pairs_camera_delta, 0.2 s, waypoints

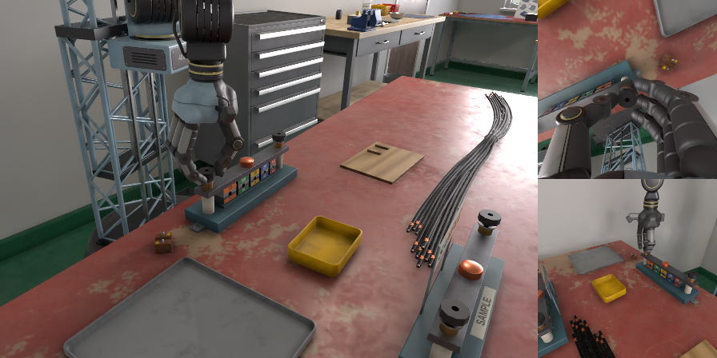R -123 -22 793, -7 89 45, -87 16 -46, 28, tips 0 -27 176, 30 20 177, 0 24 179, -30 19 177. Camera 477, 3 -88 -47

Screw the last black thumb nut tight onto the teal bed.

position x=-1 y=+1 z=+0 rotation rx=-1.2 ry=+22.4 rz=+12.2 grip=-15 thumb thumb_x=+0 thumb_y=+4 thumb_z=-1 index index_x=+0 index_y=+1 index_z=+0 middle middle_x=+0 middle_y=-4 middle_z=-1 ring ring_x=+0 ring_y=+1 ring_z=+0
